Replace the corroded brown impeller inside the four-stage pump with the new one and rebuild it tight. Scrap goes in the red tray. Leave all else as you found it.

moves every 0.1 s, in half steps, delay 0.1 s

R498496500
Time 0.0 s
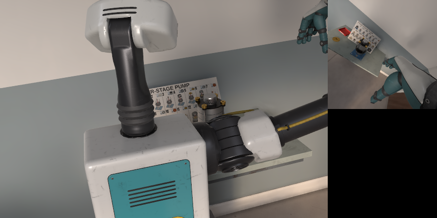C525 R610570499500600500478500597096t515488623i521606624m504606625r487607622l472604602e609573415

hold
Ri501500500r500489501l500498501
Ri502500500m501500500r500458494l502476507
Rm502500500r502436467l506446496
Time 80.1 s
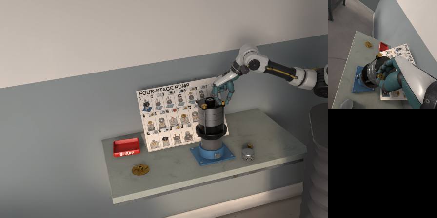C525 R556646578501600501400501502011t519534623i525561625m505560624r490541557l479541552e653622561

R498496498498394502500t499518493i498491497m500492497r500501499
R498496498498396502500t500527488i497487495m500488494r500502499
R499496496500394502500t501529487i497486495m500487494
R497496495500392500500t501530486i496485494m500486493
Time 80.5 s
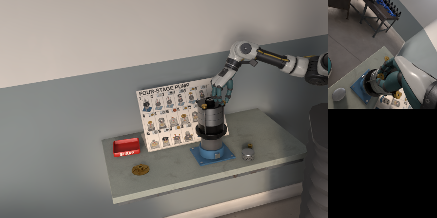C525 R555646579500600500423500437010t519535623i525560625m505560624r490542556l478542551e643617565

R497496493500394500500
R499496494500426500500t501529487m500487494
R499496494500464500500t501527488i497486495m500489495
Rt500525489i498487496m500491496
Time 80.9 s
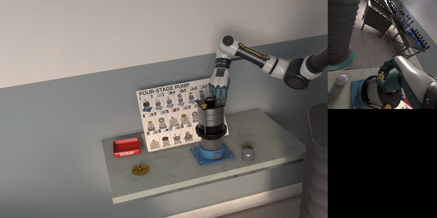C525 R555646579499600500464500407010t520534623i524560625m505558624r490543556l478542551e626616562

R501496494t499523490i498488496m500492496
Rt498521491i498490496m501493497
Rt499512496i498494498m501496498
R501496494500500500500t500501500i499500500m500499500
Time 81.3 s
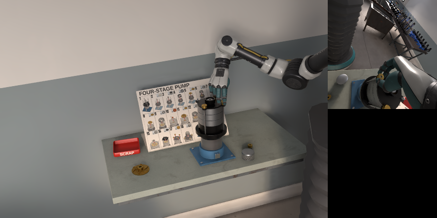C525 R555646579500600500465500406011t519534623i524560625m505559624r490543556l478542551e625616561

R501496494500502500500t500498500i500502500m499502500
R501496494500508500500t500497500i500504500m499504500
R501498496502530498500t499495500i500507500m500507500r500499502l500499501
R502498498502566498500t497495500m501507500r500499504l500499503
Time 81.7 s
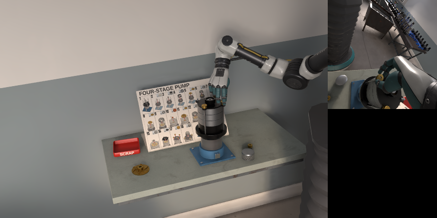C525 R555646578500600500458500409020t519528624i524564625m504563624r490542556l478541551e627617562

R504498501500594500500t496496500m502505501l500498506
R504496499500606502500t496498500r500499506
R502496498500610502500t498500500l500499502
R499496494500610502500r500500503l501500502
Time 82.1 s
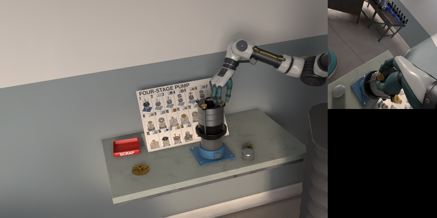C525 R555646579500600500411501455028t515525624i524568625m506568625r490541563l478539556e648616566

R499496496500606502500r500500502
R497498495500608500500r500500502
R496498497500608500500l500500502
R498500500502610500500
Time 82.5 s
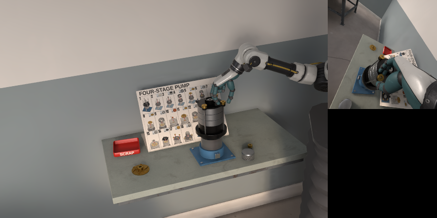C525 R555646578499600499403500525026t515526624i524568625m507565625r490541565l479539558e651626556

R500500502502610498500r500499501
R500500502500612498500m500504501
R498500498498610498500m500502500
R499500496500610498500
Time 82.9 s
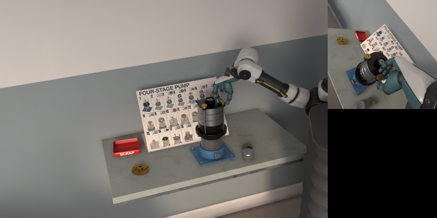C525 R555646579498600500445499584027t515526624i524568625m506569625r490540566l478539559e633639532

R499498494501610496500m500499500
R501498496501610496500
R501496496500594498500
R501496496500558498500
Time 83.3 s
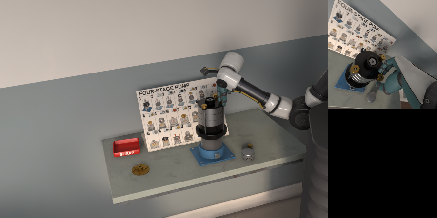C525 R555646578499600500513500599027t515526624i524568625m506568625r490540566l478539559e614637521

hold
R501498496
hold
Rt500502500i500497500m500496500
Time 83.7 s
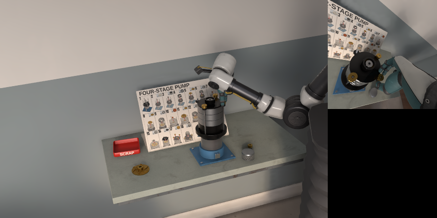C525 R555646578500600500523500597027t515526624i524568625m506568625r490540566l478539559e612636520

R500496498500500500500t500504500i500495500m500495500
R500496498500502500500m500495500
Rt500503500i500495500m500495500
R500498498500498500500t500503500i500495500
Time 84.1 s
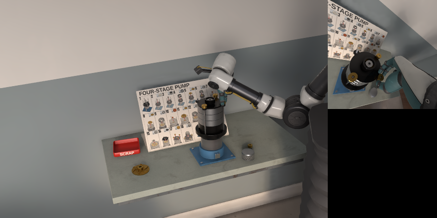C525 R555646578500600500523500597018t515529624i524563625m506562626r490540566l478539559e611636520

R501498496500492500500t500503500m500499499
R503496496500482500500i499499500m500497499
R501498496500454500500t501513496i498495498m500493497r500501498l500500499
R500498498500422500500t502523492i498490496m499487495r500500497l501500497
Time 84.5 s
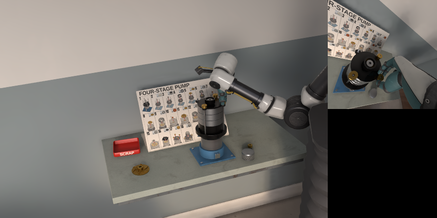C525 R555646578500600500509500600015t516531624i524561625m506561625r490540566l478539559e614637521

R502496498500400500500t502526490i498487495m499486494
R502496498500392500500t502526489i498487495m499485493r500500497
R502496498500390500500r500500497l501500498
R502496498500392500500t500526490l500500498
